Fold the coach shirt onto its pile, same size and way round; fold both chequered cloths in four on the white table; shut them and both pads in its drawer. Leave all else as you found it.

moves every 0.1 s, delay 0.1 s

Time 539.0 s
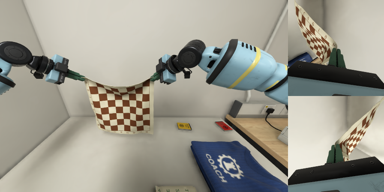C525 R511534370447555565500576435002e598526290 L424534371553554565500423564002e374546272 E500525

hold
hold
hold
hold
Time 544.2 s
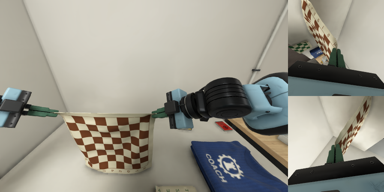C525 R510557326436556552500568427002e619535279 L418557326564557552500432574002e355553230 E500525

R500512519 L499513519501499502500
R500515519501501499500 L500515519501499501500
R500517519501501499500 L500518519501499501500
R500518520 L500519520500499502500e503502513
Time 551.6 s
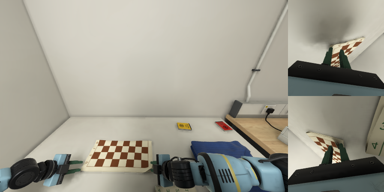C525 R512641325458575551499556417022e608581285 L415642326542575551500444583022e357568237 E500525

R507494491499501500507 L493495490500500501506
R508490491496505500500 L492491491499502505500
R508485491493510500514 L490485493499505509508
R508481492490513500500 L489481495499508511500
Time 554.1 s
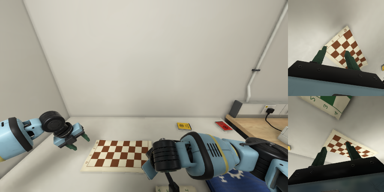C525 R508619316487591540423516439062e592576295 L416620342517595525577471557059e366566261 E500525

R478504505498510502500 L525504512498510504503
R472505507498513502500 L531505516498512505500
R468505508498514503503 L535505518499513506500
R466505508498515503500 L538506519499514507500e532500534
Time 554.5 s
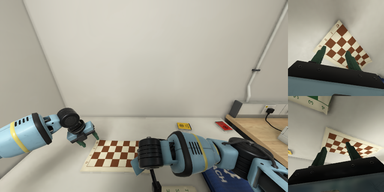C525 R496622319491592539412511454065e577580298 L430622348514597520588479543063e376568274 E500525

R467504508498515503500 L537506519498514507504
R467505507498515504500 L537505519498514506500
R467506507498515504503e463503500 L537506518498514506500
R467504508498515503500 L537505519499514506500
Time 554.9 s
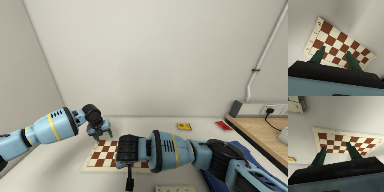C525 R482624322496593537403506475068e560582299 L446624356508599514596489524067e392568288 E500525

R466504508498515503500 L538505519499515506503
R466504507498515504500 L537505519499514506500
R467506507498514504500 L535507518498513506500
R477512506498510502500 L525512512499510505500
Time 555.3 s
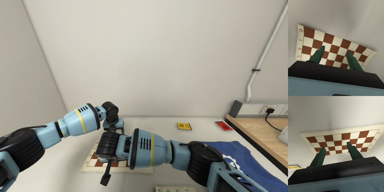C525 R469626325499594534400501494068e547583297 L460626363502599511600497506070e407569296 E500525

R488518505499505501503 L513518505500505503500
R495523505 L504523500
R499524504 L501524497
R500522503 L499523497e499508498
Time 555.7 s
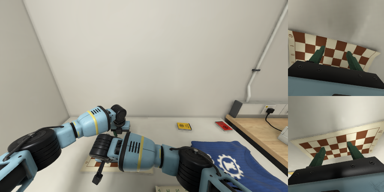C525 R465635327501595533400500501071e539586293 L465636365499599510600501499070e418573298 E500525

R500519503 L500519498
R500514502e501503499 L500514498
R500510502e501501500 L500510498500501500500
Re501501500
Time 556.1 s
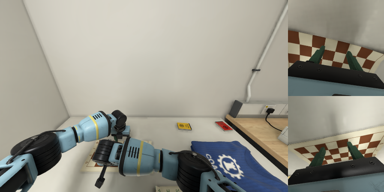C525 R465641328501594533400500501071e539588292 L465642364499599510600501499070e418574298 E500525

R500502500 L500501500
hold
hold
R500502500 L500502500
R499504500 L500504500
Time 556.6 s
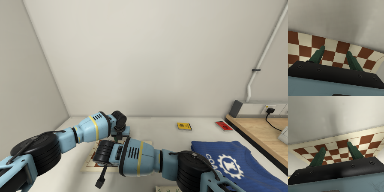C525 R465642328501594533400500501071e539588292 L465642364500599511600501498070e418575298 E500525

R499507500 L500507500
R499508500500501501500 L501508500
R498510500 L501508499500500499500
R498509500 L501507500
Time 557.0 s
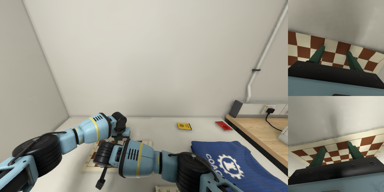C525 R464645328500594533400500502071e539590291 L465645364500599511600501498070e418576298 E500525

R498507500 L500506500
R499505500 L500505500
R499503500
hold
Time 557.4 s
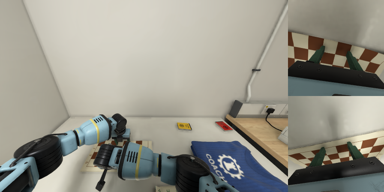C525 R464648328500594533400500502071e538591290 L465647364501599511600500498070e419578297 E500525

R500500500500500500497
hold
hold
hold
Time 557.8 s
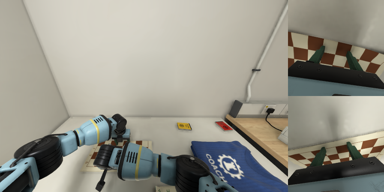C525 R464648328500594533400500502068e537591290 L465648364501599511600500498070e419578297 E500525

hold
R500501501 L500501500
R500502501 L500503500
R500503501500500500503 L500504500
R500504501 L500505501
R500504501
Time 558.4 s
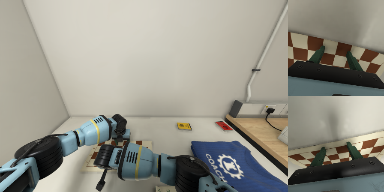C525 R463649328500594533400499502070e537591290 L465648364501599511600500498070e419578298 E500525

R500504501499500500497 L500506500
R500504501499500500490 L500505500500499500490
R500505501500500500490
hold
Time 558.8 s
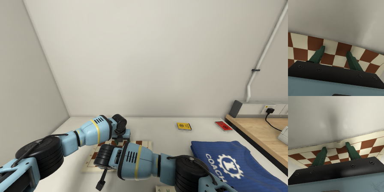C525 R463649329500595533400499502060e537591290 L466648364501599511600499498063e419578298 E500525

R501504501 L499505500499500500497
hold
hold
R501504501499500500490 L499504500500500500490
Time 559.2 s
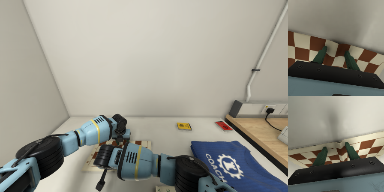C525 R463649329500594533400499502058e537591290 L466648364501599510600499499057e419578298 E500525

hold
R501504501500500500497 L499505500500500500497
hold
R501504501500500499490 L499504500500500500490
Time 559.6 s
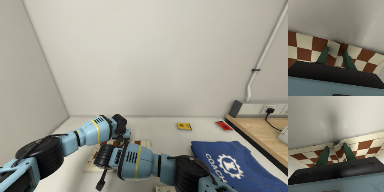C525 R463649328500594533400499502045e537591290 L466648364501599511600499498045e419578298 E500525

hold
L499505501
R501505501
R501505501499501500490 L499505500500500501490
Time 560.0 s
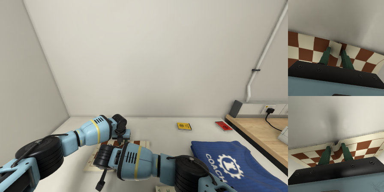C525 R463649329500594533400500502035e537591290 L466648364501599511600499498035e419578298 E500525

R501504501499501500490
R501505501499500500497 L498505500500500500497
hold
hold
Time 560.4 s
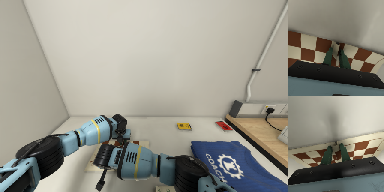C525 R463649329500594533400499502023e537591290 L466648364501599511600499498022e419578298 E500525

R501504501 L498506500
R501504501500500500490 L498506500499500501490
hold
R501505501500500499497 L499505500500500500497
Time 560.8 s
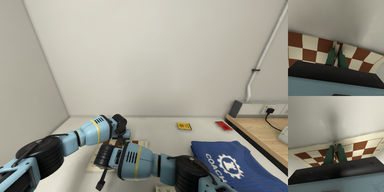C525 R463649329500594533400499502014e537591290 L466648364501599511600500498012e419578298 E500525

hold
R501505501499500500493 L498505500500500500495
R501505501499500500493
R501505501499501500495 L499506500
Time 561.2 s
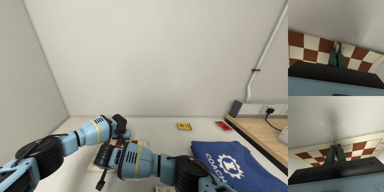C525 R463649329500594533400499502010e537591290 L466648364501599511600499498004e419578298 E500525

R501504501500501500495
R501505501500500500495
R501505501500500499495
R501505500499500499500
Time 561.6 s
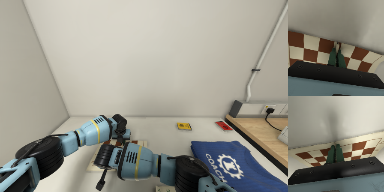C525 R463649329500594533400499502004e537591290 L466648364501599511600499498004e419578298 E500525

hold
hold
R501505500499500500490
hold
L499505500
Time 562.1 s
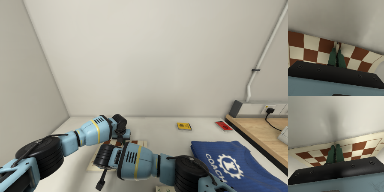C525 R463649329500594533400499502004e537591290 L466648364501599511600499498004e419578298 E500525

R501502500 L498503500
R502499501499501500500 L498500500
R502494501499502500500 L498495500499501501500
R501488500500502499500 L499490500
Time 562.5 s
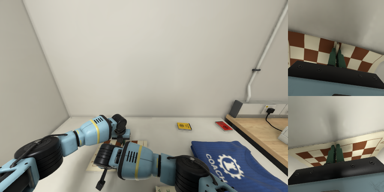C525 R464648328500595532400499503004e537591290 L465648364501599511600500498004e419578297 E500525

R501483500 L500484500
R501481500 L499482499500501500500
R502481500500500500500 L498481500500500500500
R502481500500499500500 L498482500499498500500
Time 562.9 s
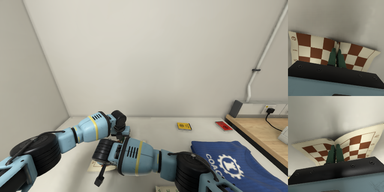C525 R464640329501595533400500504004e538589291 L465640364500599511600500496004e417575298 E500525

R502483500500498500500 L498483500
R501485500501498500500e504490504 L499484500500498500500
R501489500 L499489499500498500500
R501492500500499500500 L500492500
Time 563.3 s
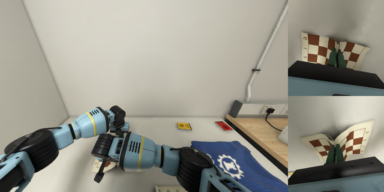C525 R465633329500594534400500501004e539586294 L464633364500599510600500500004e416572298 E500525

R501497499 L500497500
L500498500
R500500500
hold
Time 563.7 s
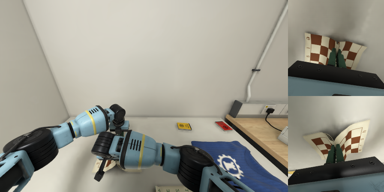C525 R465632329500594534400500500004e540584294 L464632364500599510600500500004e415571298 E500525

hold
hold
R500501500
R500502500 L500502500
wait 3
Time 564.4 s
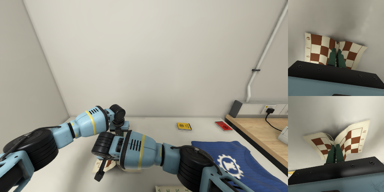C525 R465632329500594534400500500004e540584294 L464632364500600510600500500004e415571298 E500525

R500496500500499500500 L500496500500499500500
R501492500501498500500 L499492500500498500500
R501487500502498499500 L499487500500498500500
R501483499502498499500 L499483499500498500500
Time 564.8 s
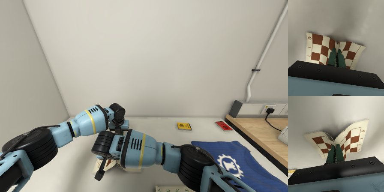C525 R465629329499594535400500498004e540583295 L464629364500599510600500502004e415570298 E500525

R501478499502497500500 L499478499500497500500
R502475500502495500500 L498475500500495500500
R503474500502494498500 L497474500500494499500e495485501
R504474500502494497500 L496474499499494497500
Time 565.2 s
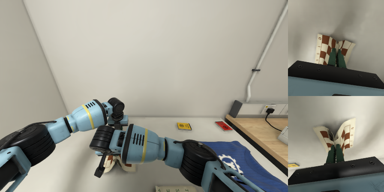C525 R466618329498593538400501491004e542578297 L463618364499599510600500509004e413564299 E500525

R504475500502493497500 L496474499499493496500
R505474501503492496500 L496474500499492496500
R505474501503492496500e504481505 L496474499499492496500
R505476500503492496500e505481505 L495475499499493496500
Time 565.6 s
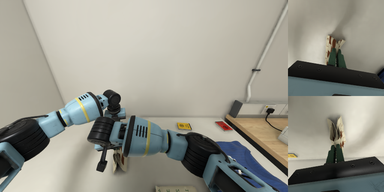C525 R468608329498591541402506482004e543574298 L462609363504600509598495518004e411561298 E500525

R506482501502491496500 L496481498500491496500
R507489502501490495500 L496489496500489495500
R508494503501488495500 L496494495500488495500
R508496503502487495500 L496497495500488494500
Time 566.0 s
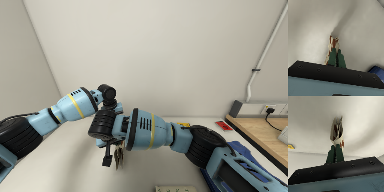C525 R470601330497590543406512469004e546568300 L460601362509599510594488532004e407558297 E500525

R509498504501488495500 L497499494501488494500
R509498503501488495500 L497498494501488494500
R509498503501487495500 L497497495501488495500
R509498503501487495500 L496498495500488495500
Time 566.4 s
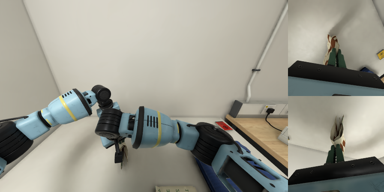C525 R474600331496589545414520452004e551566301 L458600360515598513586480548004e401560294 E500525

R509498504501488495500 L497498494500488494500
R509498503501488495500 L497498494500487494500e486500492
R509498503501488495500 L496498494501487495500
R509498503502487495500 L496497495501488495500
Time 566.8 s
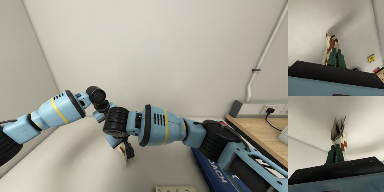C525 R478599333494589545426527438004e556564302 L457599357520596517573474563004e396561291 E500525

R509498503502487495500 L496498495501488494500
R509498503501488495500 L496498495501488494500
R508498503501488495500 L497498494501488495500
R508499504502488496500 L498499494501488496500
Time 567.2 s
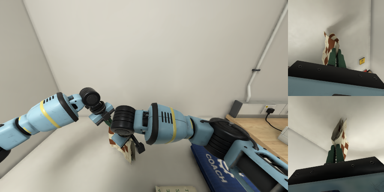C525 R482598334491588546443534425004e562562303 L455598355524594524557467575004e389562287 E500525

R507500505502487496500 L500500493502487498500
R507500506502488497500 L501500492503487499500
R506500507503488497500e513495500 L502500492504487500500
R506501507503488497500 L502501492504487500500
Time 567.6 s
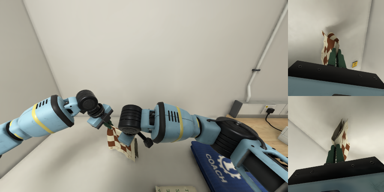C525 R485598337487587548459539417004e568561303 L455598351521592532540462583004e386563284 E500525

R506501506503488497500 L502501492504487499500
R506501506503488498500 L502501492504487499500
R505501506503488498500 L501501492503487500500
R505502506502488497500 L501501492503487500500
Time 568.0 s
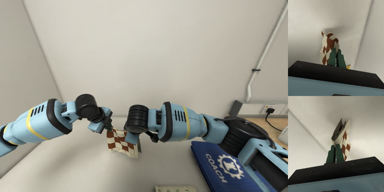C525 R487598339482585549474544414004e572560302 L456598348516590540526457587004e384564283 E500525

R506501506502488497500 L501501492504487499500
R506501506503488497500 L501501492504487499500
R505501505503489498500 L501501493503489500500
R504501505502491498500 L502501494502491500500
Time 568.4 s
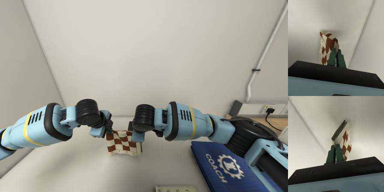C525 R490599342476584549493548413004e578560302 L456599345507588548507452587004e385565283 E500525

R504501504502493498500 L501501495502493500500
R503500503501495499500 L500500497502495500500e500497500
L500500498501497500500
R500500500
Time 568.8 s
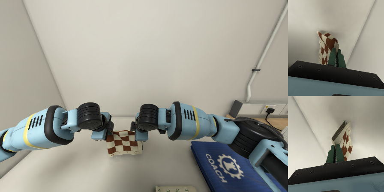C525 R491599343474584548500550413004e580560301 L456599343503586550500450586004e385564284 E500525

hold
hold
hold
hold
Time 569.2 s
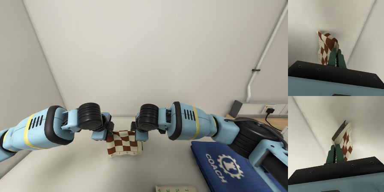C525 R491599343474584548500550413004e580561301 L457599343503587550500450587004e385565283 E500525

R500499500 L500499500
hold
L500499500
hold
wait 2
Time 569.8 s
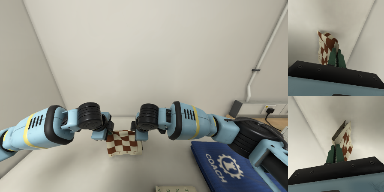C525 R491599343474584548500550413004e580561301 L457599343503587550500450587004e385564284 E500525

hold
R500502498 L500502498500499500500
R501504496501499500500 L500504497500499501500
R502507494501499501500 L501507495500499502500
R503508493 L502508493500499502500
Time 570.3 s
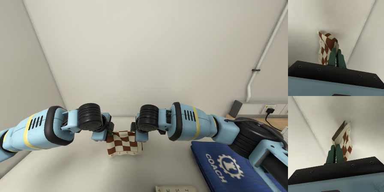C525 R491600342474584548501550413004e580561301 L457600343502587550500450587004e385565284 E500525

R503511491500499502500 L503511491500498503500
R503512490500498502500 L502512489500498503500
R504512489500499502500 L502512488500498503500
R504510488501499502500 L502511488501498502500
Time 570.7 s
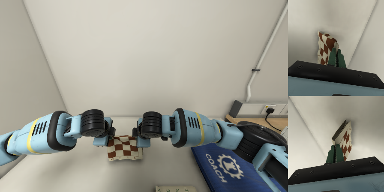C525 R492604339471583548500550414004e584565300 L458604339498587550500450587004e386567284 E500525

R503509486502499501500 L503508486502499501500
R504507485503500500500 L504506485502500500500
R504505484503500500500 L503505484503500500500
R503505484503500500500e505501498 L503506484503500500500
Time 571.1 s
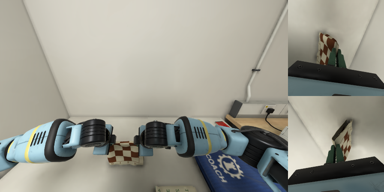C525 R494608333469581550500553415004e587568299 L459608333495585552500448585004e387569284 E500525

R503505485503500500500 L504505484503500500500
R504505485503500499500 L504505485503499500500
R504506486503500499500 L503506486502500500500
R503504488503500500500 L503504488502500500500
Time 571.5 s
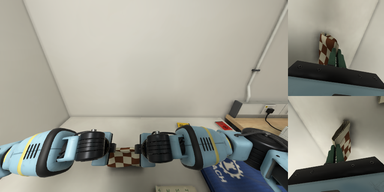C525 R495610326469579554500556417004e589569298 L460610326495583556500444583004e386571283 E500525

R502503491 L502502491502500500500
R501502494501499500500 L501502494
L500501497
R500500499 L500501499
